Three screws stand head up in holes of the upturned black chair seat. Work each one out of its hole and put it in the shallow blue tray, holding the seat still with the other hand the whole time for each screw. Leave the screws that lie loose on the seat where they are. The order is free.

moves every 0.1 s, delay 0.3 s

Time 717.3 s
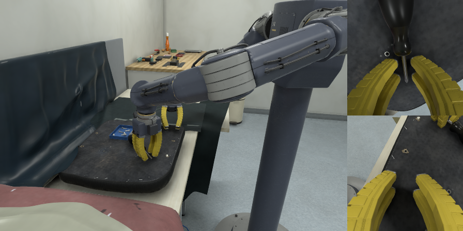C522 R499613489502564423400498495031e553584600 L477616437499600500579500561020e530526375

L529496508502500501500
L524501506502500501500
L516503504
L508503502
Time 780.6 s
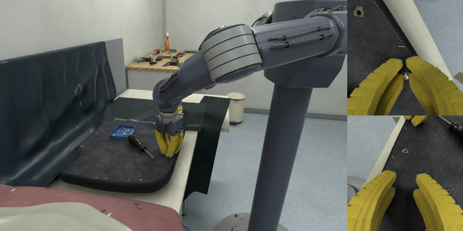C522 R499613489502564423400498495031e552584600 L496616442502600504591500458004e530516372

L493504497501439501500
L494504496500439501500e507517495
L495504494500439500500e507516496
L497504493500439500500
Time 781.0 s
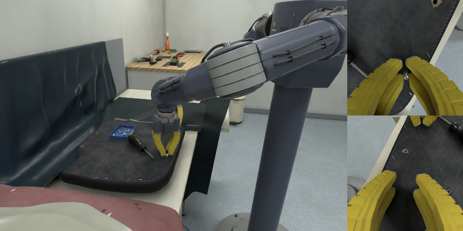C522 R499613489502564423400498495031e552584600 L493616442498600504590500544004e533524370

L498504492500439501500
L500504492500438501500
L502504492500438500500
L504504493500439500500
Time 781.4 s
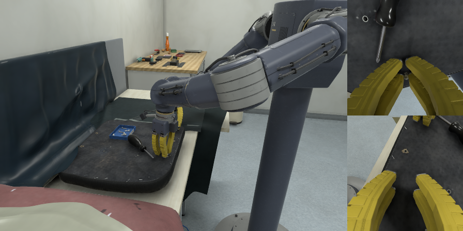C522 R499613489502564423400498495031e552584600 L491616439495600501522500597004e536530368

L505504494500439500500
L507504495500439500500
L508505496500439500500
L509505498500439500500
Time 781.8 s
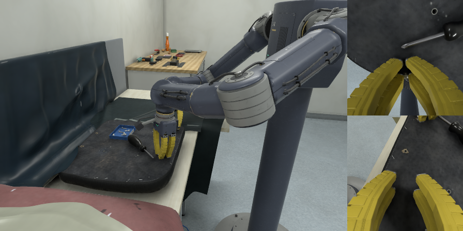C522 R499613489502564423400498495031e552584600 L491616436496600497437500578004e539538367

L509504500500439499500
L509504502500439499500
L508504504499440499500
L507504505500442499500e507521506
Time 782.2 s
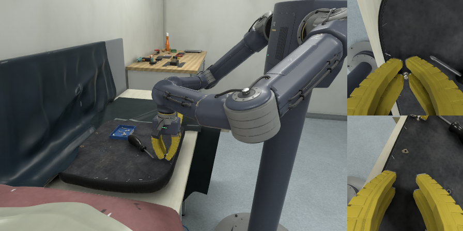C522 R499613489502564423400498495031e552584600 L494616434498600495401499511004e543544366

L506505505500448499510
L504505504500464500508
L502505503500481500500
L501504502500492499500
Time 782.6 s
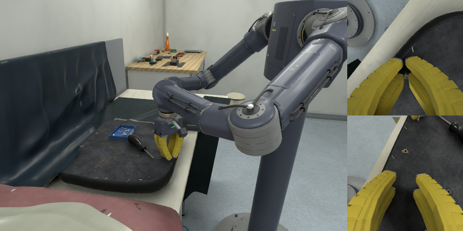C522 R499613489502564423400498495031e552584600 L497616435503600496427500432003e546553368

L499501500
hold
hold
hold
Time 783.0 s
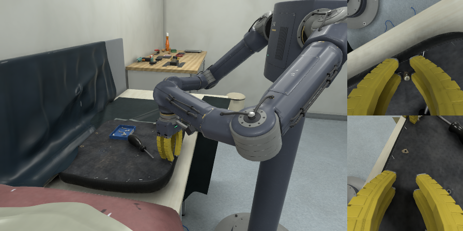C522 R499613489502564423400498495031e552584600 L498617437504600497446500416015e547557369

hold
L498499498500522500500
L496498496500544500500
L493499496500555500500
L492500496500558500500
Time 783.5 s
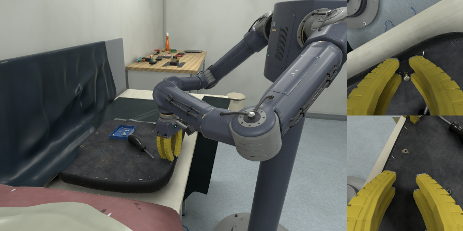C522 R499613489502564423400498495031e552584600 L498617436504600497444500417015e547557369

L492499498500559500500
L492499500500560500500
L493500502500560499500
L493500503500559499500
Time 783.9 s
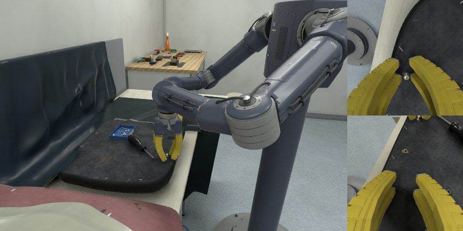C522 R499613489502564423400498495031e552584600 L495616435500600494401500486015e544548368

L493500505501559500500
L495500506501560500500
L497500507500560500500
L498499508500560500500
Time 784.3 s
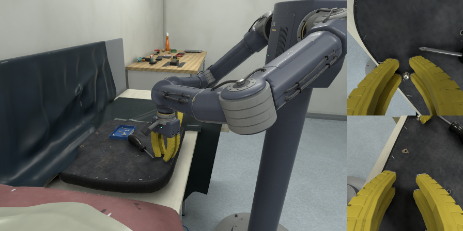C522 R499613489502564423400498495031e552584600 L492616436496600496435500576015e539538367

L499500507500559500500
L501500507500559500500
L503500507501560500500
L504500506501560499500
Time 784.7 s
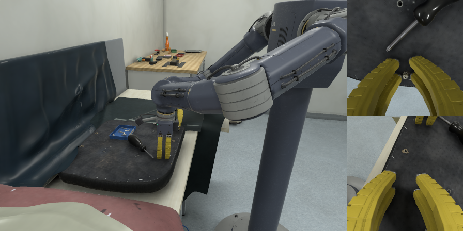C522 R499613489502564423400498495031e552584600 L491616439495600500518501598015e536531368

L505500504500559499500e492480505
L506499503500559500500
L508499502500560500500
L508500500500560499500
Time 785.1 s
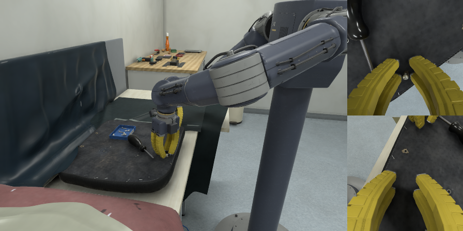C522 R499613489502564423400498495031e552584600 L493616442497600504588500547015e533523370

L507501498500559499500
L506501497500559500500
L506501496500560500500
L505501494500559499500
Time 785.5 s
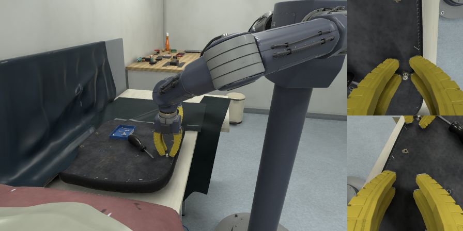C522 R499613489502564423400498495031e552584600 L496616442502600505592500461015e530516372

L502501493500556499500
L501500494500551500485
L501500496499535500500
L500500497499518500500
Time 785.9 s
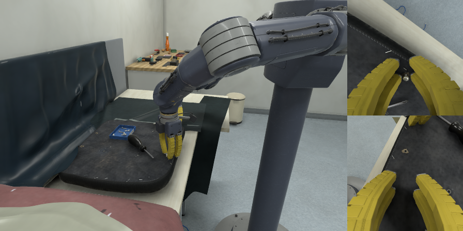C522 R499613489502564423400498495031e552584600 L498617440505600502530500405015e528509375

hold
hold
L499501500500500500500
hold
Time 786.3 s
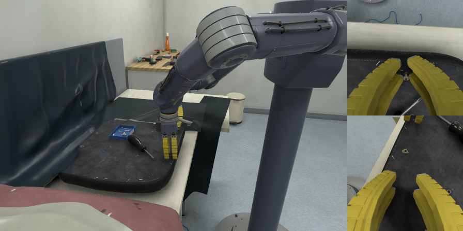C522 R499613489502564423400498495031e552584600 L499617438505600499496500400009e527507376

hold
hold
hold
L499503503500478500500
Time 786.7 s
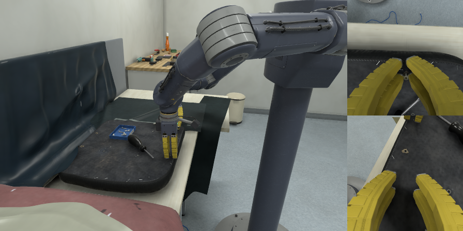C522 R499613489502564423400498495031e552584600 L499616438505600499495500400005e527506376

L498503506500456500500
L497503507501445500500
L496503507501441500500
L494503505501440500500
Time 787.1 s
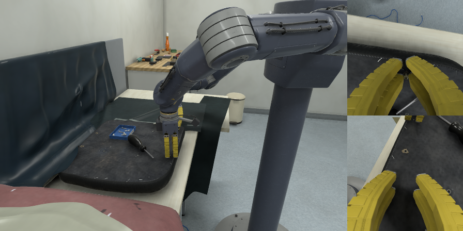C522 R499613489502564423400498495031e552584600 L498616439505600500526499404004e528509375

L493504504501439500500e506517494
L492504502501439500500
L492504500501439500500
L492504498501439500500
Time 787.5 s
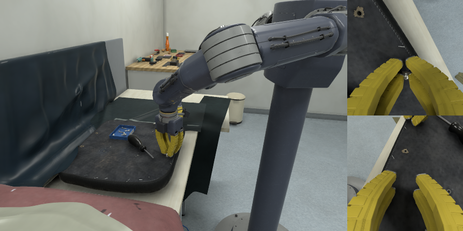C522 R499613489502564423400498495031e552584600 L497616442502600504586500448004e529514373

L493505497500439500500
L494505495500439500500
L495505494500439501500
L497505493500439501500
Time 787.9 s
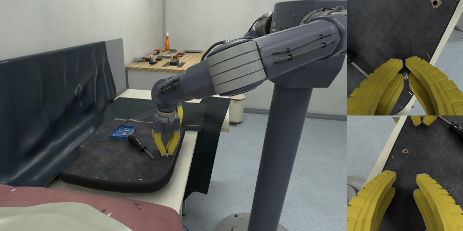C522 R499613489502564423400498495031e552584600 L493616442498600504589500545003e532522370

L499505492500439500500
L501505492500439500500
L503505492500439500500
L505505493500439500500
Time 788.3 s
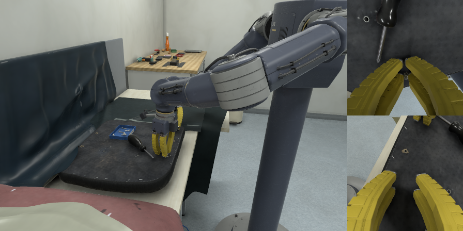C522 R499613489502564423400498495031e552584600 L490616439495600501521500598003e536530368

L506505494500439500500
L508505495499439500500
L508505497499440500500
L509505499500440500500
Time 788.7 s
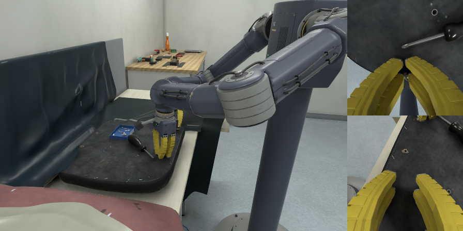C522 R499613489502564423400498495031e552584600 L491615436496600498446500584003e538535367

L509505501500439500500e508520502
L509505503500439499500
L508505504500440499500
L507505506500443499500
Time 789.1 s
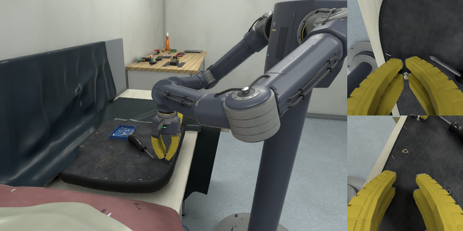C522 R499613489502564423400498495031e552584600 L495615434499600495400499500003e543545366

L505505506500448499510
L503505505500464499508
L501505503500481500500
L500505502
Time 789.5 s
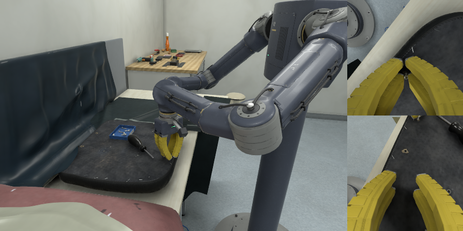C522 R499613489502564423400498495031e552584600 L498615436503600497433500426002e547554368

L499505501500498499500
hold
L500500500
hold
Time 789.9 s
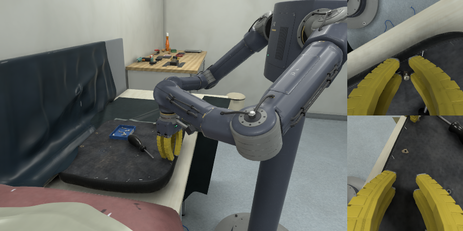C522 R499613489502564423400498495031e552584600 L498616437504600497446500416016e548557369

hold
hold
hold
L498499498500522500500
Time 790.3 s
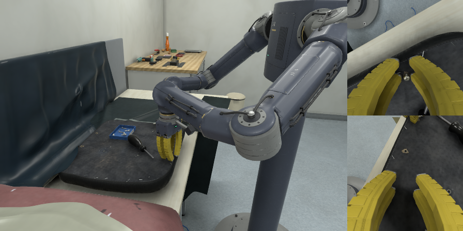C522 R499613489502564423400498495031e552584600 L498617436504600497446500416015e547557369

L495499496500544500500
L493499495500554500500
L493500496500558500500
L492499498500560500500
L492499501500560500500
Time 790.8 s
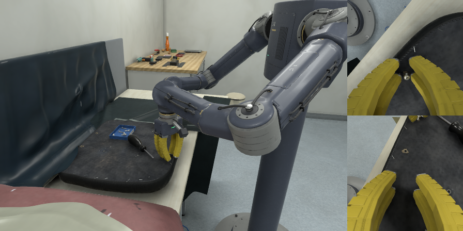C522 R499613489502564423400498495031e552584600 L497616435503600495416500445015e546553368

L493500502500559500500
L493500503500559500500
L494500505500560499500
L495500506500560499500
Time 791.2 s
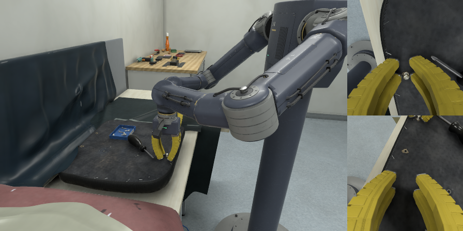C522 R499613489502564423400498495031e552584600 L493616435498600495409500540015e541542367

L496500507501560500500
L498500507501559500500
L500500508500559500500
L501499507500560500500
